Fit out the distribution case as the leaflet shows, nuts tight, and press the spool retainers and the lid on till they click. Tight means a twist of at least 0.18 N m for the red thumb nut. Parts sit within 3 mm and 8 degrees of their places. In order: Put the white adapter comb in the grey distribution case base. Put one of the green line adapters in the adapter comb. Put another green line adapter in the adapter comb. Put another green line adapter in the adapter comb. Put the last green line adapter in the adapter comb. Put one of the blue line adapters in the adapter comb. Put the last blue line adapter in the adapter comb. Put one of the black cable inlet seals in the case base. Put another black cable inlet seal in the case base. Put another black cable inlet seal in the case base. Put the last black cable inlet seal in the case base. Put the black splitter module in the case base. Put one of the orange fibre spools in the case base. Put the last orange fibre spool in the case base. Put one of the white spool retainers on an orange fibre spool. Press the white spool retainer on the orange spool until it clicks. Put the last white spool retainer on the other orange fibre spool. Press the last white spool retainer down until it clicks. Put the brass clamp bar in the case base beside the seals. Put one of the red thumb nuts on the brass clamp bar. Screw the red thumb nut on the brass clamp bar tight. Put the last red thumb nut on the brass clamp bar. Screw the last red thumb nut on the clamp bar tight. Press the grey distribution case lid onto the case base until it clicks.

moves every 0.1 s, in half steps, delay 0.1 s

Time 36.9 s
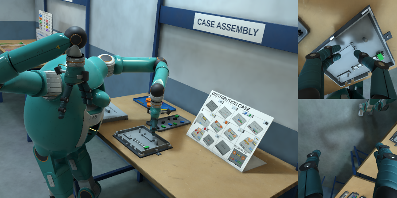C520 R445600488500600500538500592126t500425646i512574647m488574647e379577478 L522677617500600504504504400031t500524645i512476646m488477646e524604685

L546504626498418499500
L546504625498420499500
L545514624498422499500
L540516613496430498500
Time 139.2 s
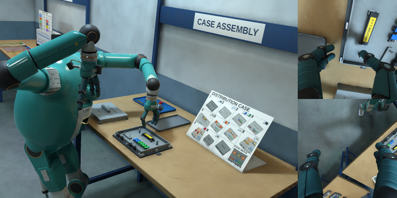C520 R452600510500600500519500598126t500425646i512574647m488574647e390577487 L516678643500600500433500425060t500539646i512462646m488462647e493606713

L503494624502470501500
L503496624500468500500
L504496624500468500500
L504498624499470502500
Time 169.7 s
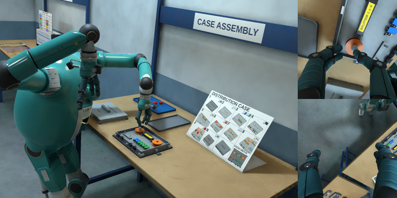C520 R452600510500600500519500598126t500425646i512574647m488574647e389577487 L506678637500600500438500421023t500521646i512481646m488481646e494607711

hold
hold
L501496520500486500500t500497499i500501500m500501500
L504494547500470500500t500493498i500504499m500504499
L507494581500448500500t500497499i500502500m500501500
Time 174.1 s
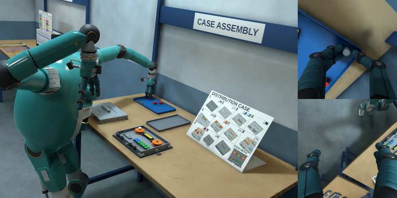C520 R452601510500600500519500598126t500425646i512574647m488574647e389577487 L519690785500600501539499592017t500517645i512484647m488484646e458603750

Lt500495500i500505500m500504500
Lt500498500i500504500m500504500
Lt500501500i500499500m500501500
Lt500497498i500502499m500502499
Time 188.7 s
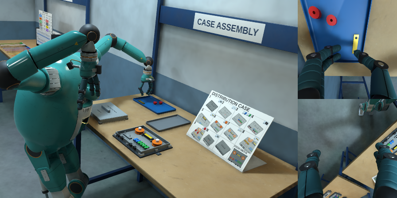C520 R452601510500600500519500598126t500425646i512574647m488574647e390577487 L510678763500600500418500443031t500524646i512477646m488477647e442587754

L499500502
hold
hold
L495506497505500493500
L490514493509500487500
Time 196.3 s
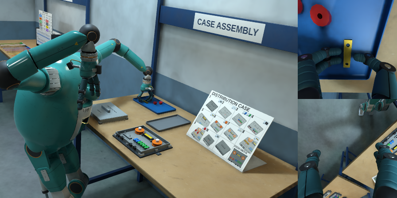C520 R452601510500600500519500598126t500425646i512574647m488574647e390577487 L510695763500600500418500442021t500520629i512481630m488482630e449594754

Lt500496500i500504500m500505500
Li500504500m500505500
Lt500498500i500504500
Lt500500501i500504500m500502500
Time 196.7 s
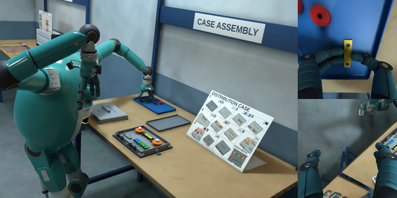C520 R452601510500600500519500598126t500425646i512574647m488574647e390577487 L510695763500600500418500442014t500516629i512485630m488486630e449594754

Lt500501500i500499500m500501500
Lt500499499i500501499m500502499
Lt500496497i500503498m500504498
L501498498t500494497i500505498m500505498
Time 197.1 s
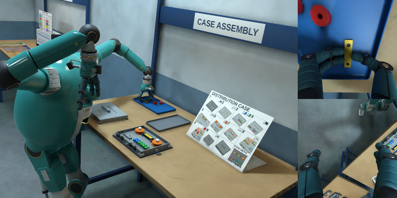C520 R452601510500600500519500598126t500425646i512574647m488574647e390577487 L510695763500600500418500442013t500517629i512486630m488487630e449594754

L499482494i500504498
L499460484t500494498i500505498m500505498
L492454448499500502500i500504499
L486458408498498503500t500494497m500506498
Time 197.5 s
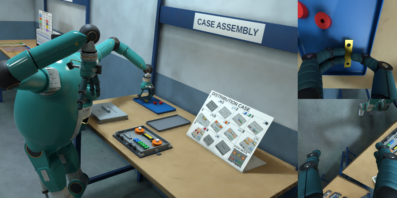C520 R452600510500600500519500598126t500425646i512574647m488574647e390577487 L509689758500600499418499442011t500515629i512488630m488488630e446591754

L483468381497498505500
L482476373497500505500
L481484370495500507500
L478488370495498507500
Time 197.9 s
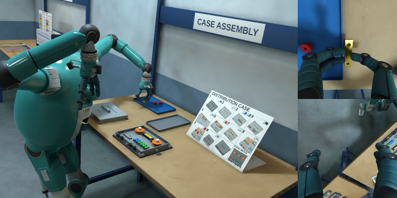C520 R452601510500600500519500598126t500425646i512574647m488574647e390577487 L505683731496600497419495442011t500515630i512488630m488488631e445588754

L478490370494498505500
L481492370495500504500e537514489
L481494370497500505500e554522482
L482494368495498507500e563526476
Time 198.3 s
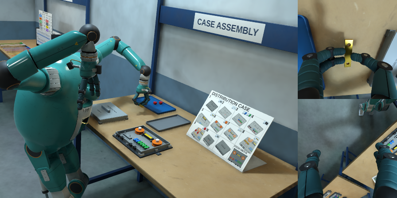C520 R452601510500600500519500598126t500425646i512574647m488574647e390577487 L500681703493600495419491442011t500515630i512488630m488488631e453592751

L479496369494498505500
L479500369494498505500
L481496370495498504500
L480502371497500505500
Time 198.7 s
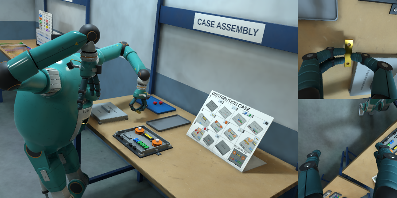C520 R452600510500600500519500598126t500425646i512574647m488574647e390578487 L496680678489599492420487441011t500515630i512488630m488488631e465597746

L481502370497500505500e583536426
L479504369495498507500e578532416
L481504370494498505500
L480508371495498504500
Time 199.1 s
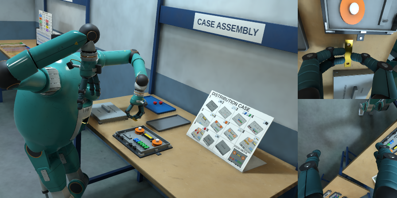C520 R452600510500600500519500598126t500425646i512574647m488574647e389577487 L492681649486598489421482441011t500515630i512488630m488488631e482605730

L480510374495500504500
L482512383495500504500
L487514410
L491516443497498500500
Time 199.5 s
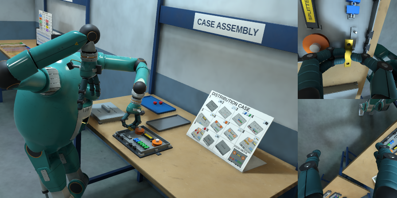C520 R452601510500600500519500598126t500425646i512574647m488574647e389577487 L487683621482598487422478441011t500515629i512488630m488488631e496615704

L495512472e508506474
L499506492499500502500
hold
L500498500
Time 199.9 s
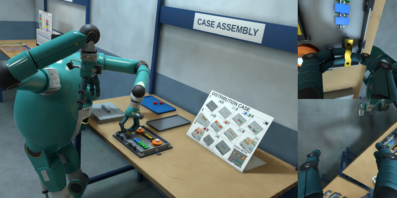C520 R452601510500600500519500598126t500425646i512574647m488574647e390577487 L486685618482597486423477441011t500515629i512488630m488488631e497616700

hold
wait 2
L500502503503502492500
L502504504505504489500
L500512503506502492500
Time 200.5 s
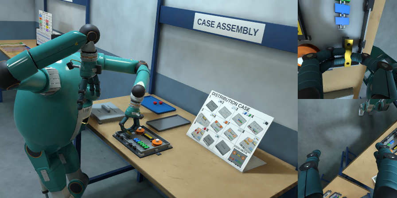C520 R452601510500600500519500598126t500425646i512574647m488574647e390577487 L487685618485598487421480441011t500515629i512488630m488488631e497615700

L500520500502500497500
L500522500
L500520500
L499512502
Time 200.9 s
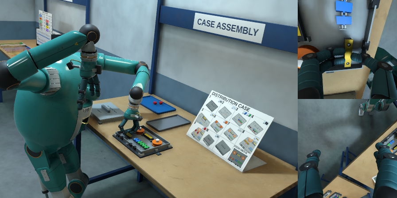C520 R452601510500600500519500598126t500425646i512574647m488574647e390577487 L487689618487599489421483442011t500515630i512488630m488488631e497618699

hold
hold
L500500500t500497498i500502499m500503498
Lt500501500i500501500m500501500
L500498500t500502500i500498500m500498500
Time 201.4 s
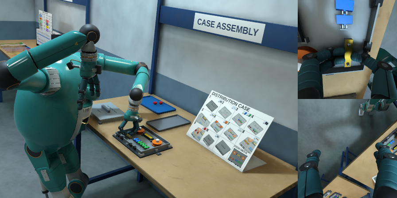C520 R452601510500600500519500598126t500425646i512574647m488574647e390577487 L487690618487599489421483442011t500515629i512488630m488488631e497618699

Lt500503500i500497500m500497500
L500496500t500504500i500495500m500495500
L500492500i500495500m500494500
L500480500m500496500
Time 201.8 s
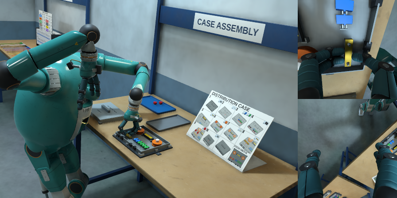C520 R452601510500600500519500598126t500425646i512574647m488574647e390577487 L487689618487599489421483442017t500519630i512485630m488485631e497617699

L500466500
L500446500
L500436500
L501446498t500499500
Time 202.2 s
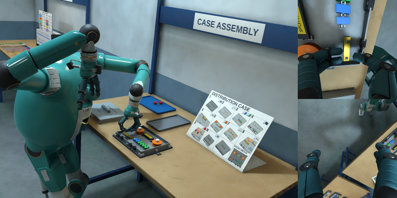C520 R452601510500600500519500598126t500425646i512574647m488574647e390577487 L487680618487599489421483441022t500520629i512482630m488482631e498611700

L500464500
L500484500
hold
L500500500
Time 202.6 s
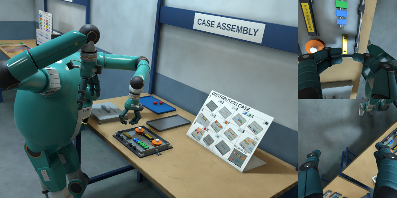C520 R452601510500600500519500598126t500425646i512574647m488574647e390577487 L487674618487599489421483442021t500520629i512482630m488482631e498609700

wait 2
Lt500507507i500493507m500493506
Lt500523516i500476516m500476515
Lt500539517i500457517m500457517
Lt500546510i500452510m500452510
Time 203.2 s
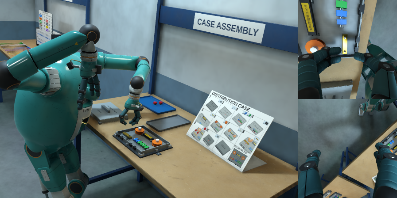C520 R452601510500600500519500598126t500425646i512574647m488574647e390577487 L487674618487599489421483442034t500526637i512475637m488475637e498609700

Lt500533502i500466501
Lt500521498i500482498m500482498
Lm500494498
hold
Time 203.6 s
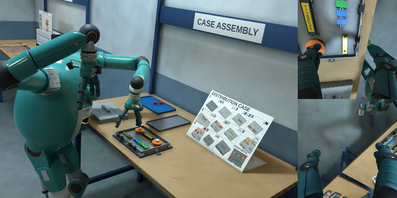C520 R452601510500600500519500598126t500425646i512574647m488574647e390577487 L487674618487599489421483442126t500573646i512427647m488427647e498609700

L500500503t500496500i500504500m500504500
L505500518500498500500t500488500i500512500m500512500
L511500540501494498500
L521500571501488498500t500490499i500510499m500510499
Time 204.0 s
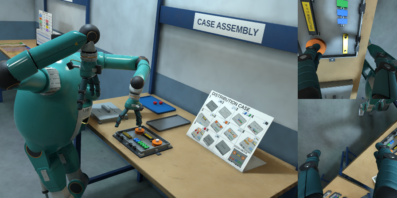C520 R452601510500600500519500598126t500425646i512574647m488574647e390577487 L487674621487599489421483441117t500567647i512434647m488434647e497608704

L529502595504484498500t500493499i500510499m500510499e463478589
L533502611504482498500t500494499i500511499m500511499e451474598
L535502617504480498500t500494500i500512500m500512500e441474598
L533504621504480498500t500494500i500512500m500513500e435478594
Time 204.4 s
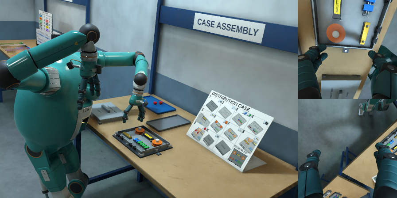C520 R452601510500600500519500598126t500425646i512574647m488574647e389577487 L494674642491599489429486431095t500558645i512446646m488447646e486604725

L537500618504480498500t500493500i500513500m500513500e433472582
L536502620504480498500t500492500i500512500m500512500
L534502619505480496500t500491500i500512500m500512500
L536502620505480496500t500491500i500512500m500512500
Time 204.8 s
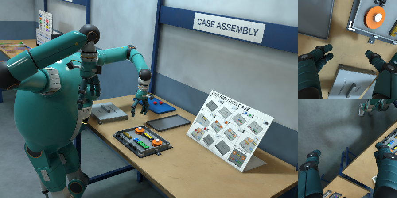C520 R452601510500600500519500598126t500425646i512574647m488574647e390577487 L501675665493599490439488422075t500551646i512459646m488459646e475599738

L536504620506480499500t500491500i500512500m500512500
L536504620504480498500t500491500i500511500m500510500
L537504618504480498500t500489500i500505500m500505500
L536504620506480499500t500488500i500504500m500504500
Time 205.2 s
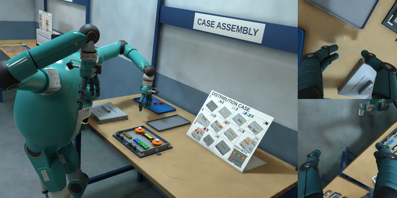C520 R452601510500600500519500598126t500425646i512574647m488574647e390577487 L509675691496600492451491413052t500541646i512472647m488473646e461594747

L537506618506480499500t500488500
L535506617506480499500t500497499i500503499m500503499
L534506619507480497500t500489496i500511497m500511497
L536508620507480497500t500497500i500501500m500501500
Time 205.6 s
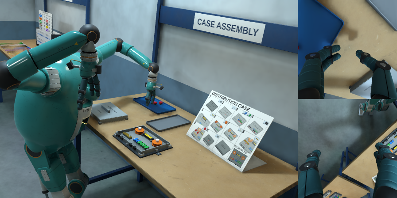C520 R452601510500600500519500598126t500425646i512574647m488574647e390577487 L517677717498600495465495407035t500528646i512476646m488476646e455592751

L537510618506480499500t500487497i500507498m500507498e507502497
L534512612504482498500t500501502i500495502m500495502e513508495
L533512603504484498500
L521520575504488501500
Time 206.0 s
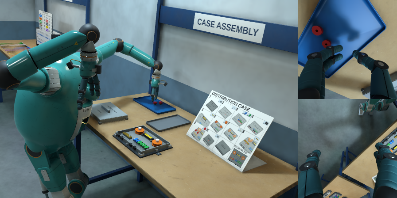C520 R452601510499600500519500598126t500425646i512574647m488574647e390578487 L526679746500600498480498402024t500521644i512480646m488481645e457595750

L515514549504490498500
L507512522
L503504507
hold
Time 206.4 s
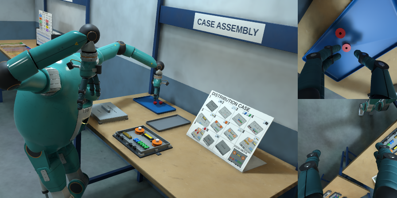C520 R452600510500600500519500598126t500425646i512574647m488574647e390578487 L529682755500600500486500401031t500525645i512477647m488477647e458597750

hold
L498506499
L498514499
L498526499
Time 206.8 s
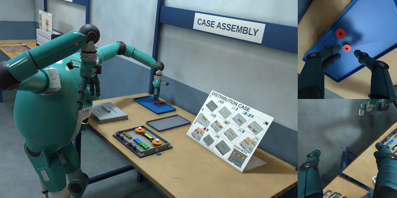C520 R452601510500600500519500598126t500425646i512574647m488574647e390578487 L529683755500600500486500401031t500525645i512477647m488477647e459598750

L499532502
L500526500
L500518500
L500510500502500501500
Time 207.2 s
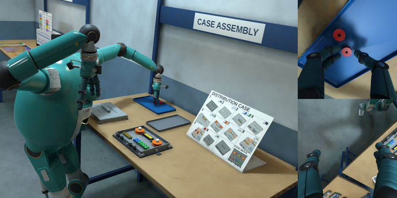C520 R452601510500600500519500598126t500425646i512574647m488574647e390578487 L529689755500600500486500401031t500525645i512477647m488477647e460600749

hold
L501498498500500500500
hold
L500500500
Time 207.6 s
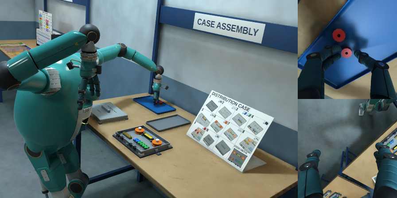C520 R452601510500600500519500598126t500425646i512574647m488574647e390578487 L529689755500600501486500401031t500525645i512477647m488477647e460600749

hold
Lt500495500i500505500m500505500
hold
Lt500495500i500505500m500505500
Lt500495500i500506500m500506500
Lt500495500i500505500m500505500
